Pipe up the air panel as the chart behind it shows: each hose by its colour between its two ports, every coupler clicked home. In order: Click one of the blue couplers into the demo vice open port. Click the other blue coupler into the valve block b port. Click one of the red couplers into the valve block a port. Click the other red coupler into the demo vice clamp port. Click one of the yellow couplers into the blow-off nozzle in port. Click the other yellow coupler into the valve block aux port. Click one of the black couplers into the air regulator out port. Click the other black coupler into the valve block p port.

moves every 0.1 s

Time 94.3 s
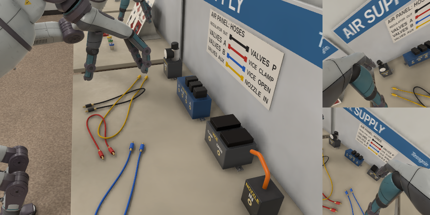C534 R471576410500600500592500540119t521487652i530630654m506630655e368578340 L467590565500600501408500461119t521514652i530370654m506370654e377613606

hold
B500499500
B499495500
B498489500
B496484500
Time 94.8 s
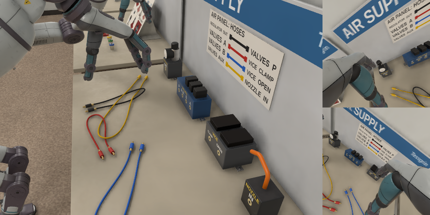C534 R471576408500600499592500540119t521487652i530630654m506630655e368578338 L467590564500600501408500461119t521514652i530370654m506370654e378613604

B495479500
B495475500
B494471500
B493468500
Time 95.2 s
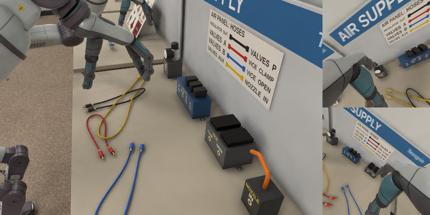C534 R473576397500600500592500540119t521487652i530630654m506630655e370578328 L469590552500600501408500461119t521514652i530370654m506370654e380613593

B493466500
B493465499
B492464499
B492464500
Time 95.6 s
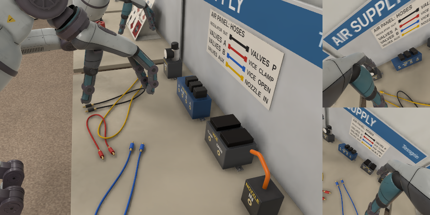C534 R476576381500600500592500539119t521487652i530630654m506630655e373578312 L473590536500600501408500461119t521514652i530370654m506370654e383613577

B492465500
B493466500
B493468500
B494472500
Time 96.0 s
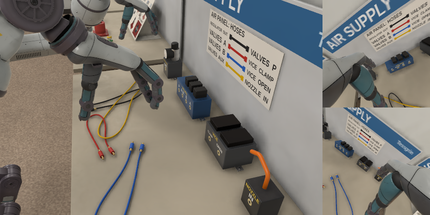C534 R479576368500600500592500539119t521487652i530630654m506630655e376578297 L475590523500600501408500461119t521514652i530370654m506370654e386613562

B495476500
B496480500
B497484500
B498489500
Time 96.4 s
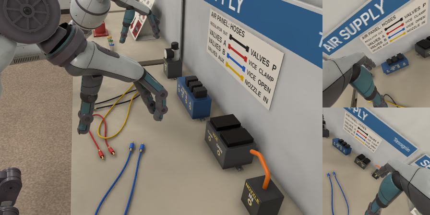C534 R481576357500600500592500539119t521487652i530630654m506630655e378578288 L478590512500600501408500461119t521514652i530370654m506370654e388613553

B499495500
hold
hold
hold
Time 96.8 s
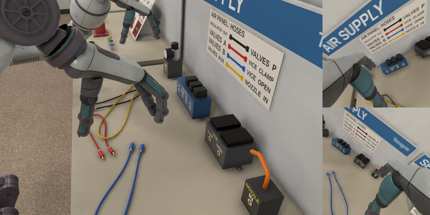C534 R481576356500600500592500539119t521487652i530630654m506630655e378578287 L478590511500600501408500461119t521514652i530370654m506370654e388613552

Ri498500500m500490500
Ri496500500m500463493
Ri493500499m501436468
Ri494500499m502440450
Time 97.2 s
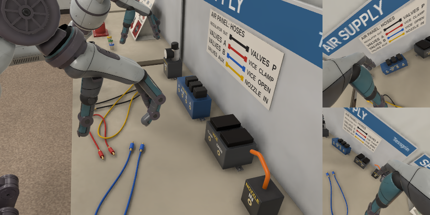C534 R481576356500600500592500539109t521486652i527629653m506603651e378578287 L478590511500600501408500461119t521514652i530370654m506370654e388613552

Rm503466449
hold
hold
hold
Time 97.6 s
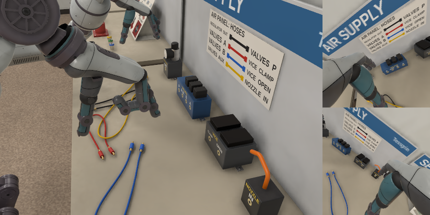C534 R481576356500600500592500539086t521486652i522629653m508555594e378578287 L478590511500600501408500461119t521514652i530370654m506370654e388613552

R500505504500501500500t500501500i499493502
R500511510501502501500t500504501i499488502
R500522519501504502500t500507501i500486501
R501531526501506502500t500509501i500488500
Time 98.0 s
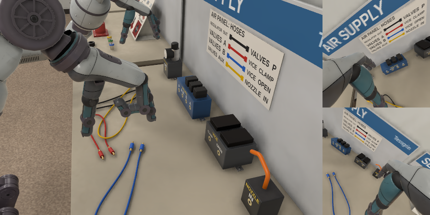C534 R481579359499600501593501537078t522489652i521620655m508555594e379578287 L478590511500600501408500461119t521514652i530370654m506370654e388613552

R501537531501507502500t500510500i500490500
R501538533502507502500t500511500i500490500
R500539534502507502500t499511500i500490494
R500540534502507502500t500511500i502490488
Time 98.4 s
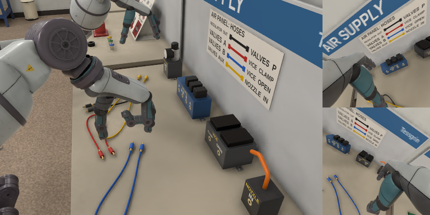C534 R481595373495600502596504527058t522502653i521605654m508555594e381576288 L478590511500600501408500461119t521514652i530370654m506370654e388613552

R500539534503507502500t500509498i502491484
R500540534503508502500t501510491i502491487
R500540534503508502500t502511484i502491493
R500539534503507502500t502510483i501490498
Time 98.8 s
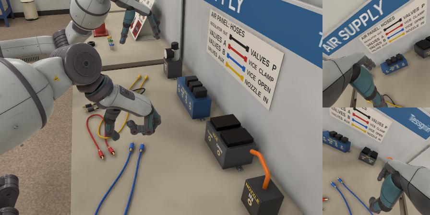C534 R481615389491599507599507515034t523518645i525590636m508555594e385568293 L478590511500600501408500461119t521514652i530370654m506370654e388613552

R500539534503507501500t501508488i501494499
R500540534503507501500t501508495i501495500
R501539534503507501500t500510499
R501539534503508501500t500508500
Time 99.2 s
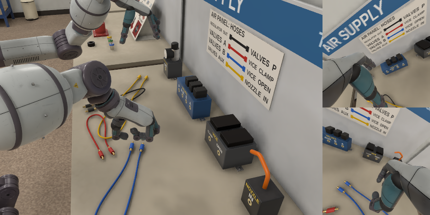C534 R480632404490599511599510505019t524529633i526583636m508555594e393558303 L478590511500600501408500461119t521514652i530370654m506370654e388613552

R500540534503508502500t500498499i500497499m500500499
R500539534503507502500t501501498i501493497m500500496
R501537532503507501500t500499500i500501500m500499500
R501533529503507500500t500503501m500500501
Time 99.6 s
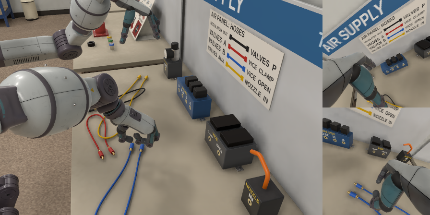C534 R480650419488598516599513494014t525532632i527578634m508554591e406552317 L478590511500600501408500461119t521514652i530370654m506370654e388613552

R500523521502505500500
R500514512502502500500t500502500
R500506505
R500502502
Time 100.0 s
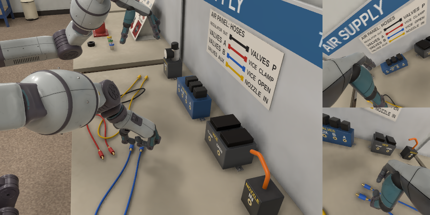C534 R480657426488598518598514490014t524534633i526582635m508555593e411552324 L478590511500600501408500461119t521514652i530370654m506370654e388613552

hold
R501500500500501500500
R501500500
R500500500
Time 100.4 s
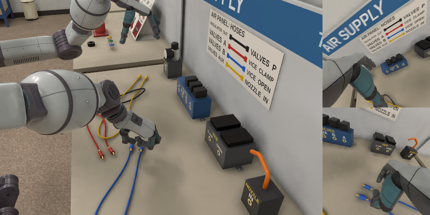C534 R480657426488598519598514489014t524534633i526582635m508555593e412552324 L478590511500600501408500461119t521514652i530370654m506370654e388613552

R500501501
R500504504
R501508508
R502513512500501500500
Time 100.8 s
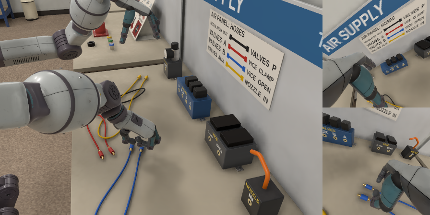C534 R480659427488598519598514489014t524534633i526582635m508555593e413552327 L478590511500600501408500461119t521514652i530370654m506370654e388613552

R503517513
R502516510
R501513505
R500509502
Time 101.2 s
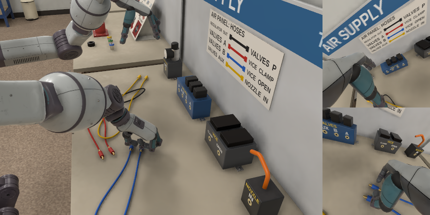C534 R481666432488598518598514488014t524534633i526582635m508555593e418553332 L478590511500600501408500461119t521514652i530370654m506370654e388613552

R500506501t500501500i500498500
R500503501t499505500i500495500
R500502500
R500502500t500503500i501495500
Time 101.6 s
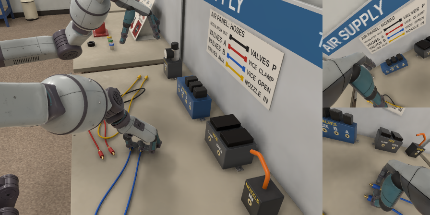C534 R481667432488598519598514488009t524538633i526579635m508555593e419554333 L478590511500600501408500461119t521514652i530370654m506370654e388613552

Rt501502500i501495500
R500501500t500501500i500495500
R500502500t500502500i500495500
R500502500t500503500i501495500
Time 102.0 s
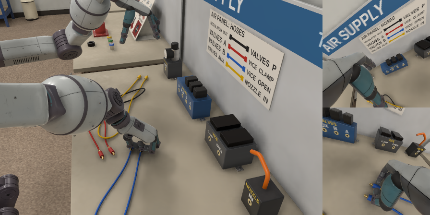C534 R481668432488598519598514488003t524540633i527573636m508555593e419554333 L478590511500600501408500461119t521514652i530370654m506370654e388613552

R500502500t500504500i501495500
Rt500504500i501495500
Rt500503499i500496498m500500499
Rt500503498i500496497m500500497
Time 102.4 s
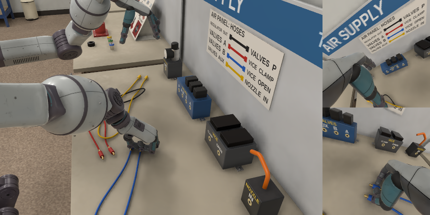C534 R481668432488598519598514488000t524542634i528570637m508555593e419554333 L478590511500600501408500461119t521514652i530370654m506370654e388613552

Rt501504497m500499496
Ri501496497m500500496
R500500500
R500497500t500506498i501494497m500500497
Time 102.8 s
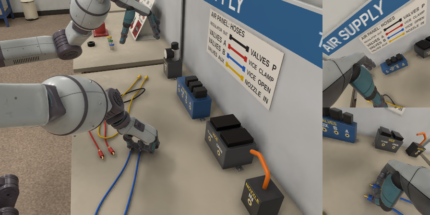C534 R481668432488598519598514488001t524541633i527570635m508555588e419554333 L478590511500600501408500461119t521514652i530370654m506370654e388613552

R501491499500502499500t500508497i501493496m500500497
R502485499500503500500m500500496
R504482497500506500500t501508497m500500496
R508481495500510500500m500500496
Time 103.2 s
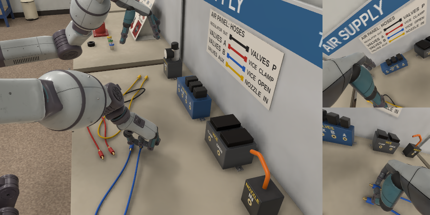C534 R482663432489597519598514484000t524541633i527570636m508555584e417552332 L478590511500600501408500461119t521514652i530370654m506370654e388613552

R511482493499514501500m500500496
R513483492499516501500i502492496
R515485492500517500500t501509496i502490495m500501498
R516488491500518500500t501508497i502492496m500501498
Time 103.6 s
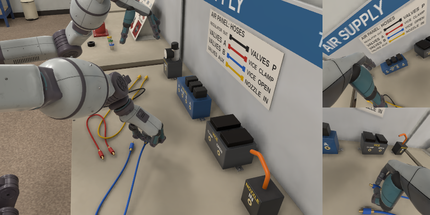C534 R488655428494597522591515461000t524542633i528570636m508555580e416547335 L478590511500600501408500461119t521514652i530370654m506370654e388613552

R517492490499518501500i501492496
R519495489499517501500t501509496i501490495
R520498488500517500500t502511495i502489494
R520500488500517500500t501510496i502490495
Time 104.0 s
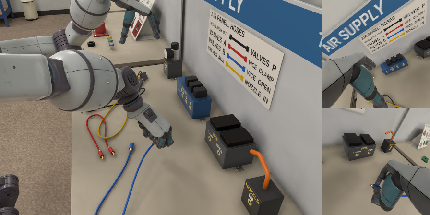C534 R495653424498597523579516441001t524542633i527570636m508556578e418546340 L478590511500600501408500461119t521514652i530370654m506370654e388613552

R521500488500517500500t501508497i502492496e510507510
R521500488499517500500e512515505
R520502488500518501500t501509496i501490494e512514506
R520504489500518501500t501511495i501489493
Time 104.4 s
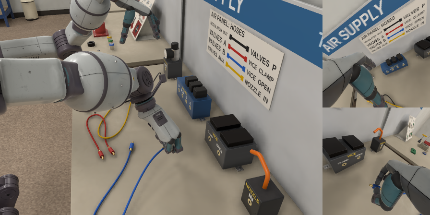C534 R505653418504597523558517420000t524542633i528570636m508556578e423550343 L478590511500600501408500461119t521514652i530370654m506370654e388613552

R519505490500517500500t502512494i502487492
R518507490500517500500t502514493i503486491e511510512
R517508490500516500500t502515493e512517507
R517509490500515500500t502514493e512517507
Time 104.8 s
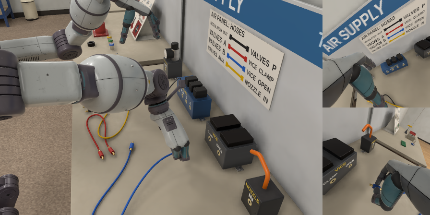C534 R514656414509597522535517408000t524542633i527570636m508556578e428555348 L478590511500600501408500461119t521514652i530370654m506370654e388613552

R513506493500512500500t502515493i503485491e509511508
R507503496500508500500t502513494i503487492e505504507
R503501498t501509496i501491494
R501500499499501499500t501507497i500492495
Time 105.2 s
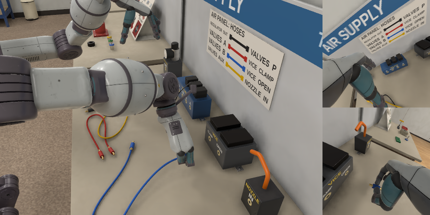C534 R518658412511597521523518404000t524542633i528570636m508556578e430558351 L478590511500600501408500461119t521514652i530370654m506370654e388613552

hold
hold
hold
hold
R500500500
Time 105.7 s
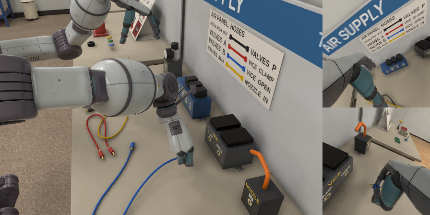C534 R518658411512597520523517404000t524542633i527570636m508556578e430558351 L478590511500600501408500461119t521514652i530370654m506370654e388613552

R501500500
R508501501500501500500
R518502503e509513508
R529504505500502501500e514523512
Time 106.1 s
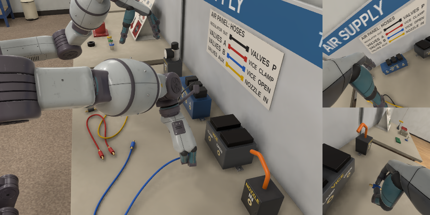C534 R522658412512597520522517404000t524542633i527570636m508556578e432560353 L478590511500600501408500461119t521514652i530370654m506370654e388613552

R537506506i502491495e516525518
R534504506500501500500e514523517
R526501505t502509496i502490494e511517515
R515499503t502511495i502488493
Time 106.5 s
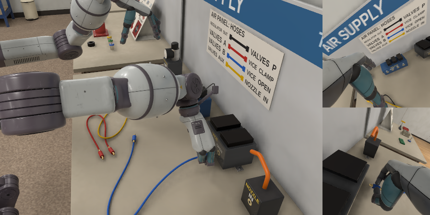C534 R536660414511597519520517404000t524542633i527570636m508556578e438570361 L478590511500600501408500461119t521514652i530370654m506370654e388613552

R506499502t502512494i503487492
hold
Rt501508497i501491495
Rt500507497i498492495
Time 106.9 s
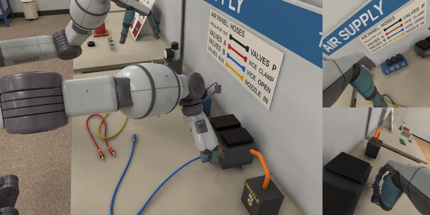C534 R537660415512597520520517404000t525542633i530570636m508556578e439570362 L478590511500600501408500461119t521514652i530370654m506370654e388613552

hold
Rt501507497
hold
R501500500
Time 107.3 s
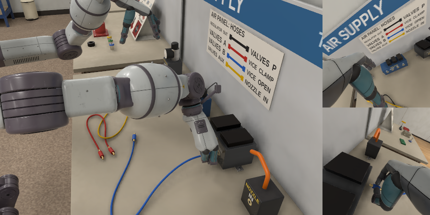C534 R537660415512597520520517404000t524542633i527570636m508556578e439570362 L478590511500600501408500461119t521514652i530370654m506370654e388613552

R502500500
R504500501
R506500501
R507500502
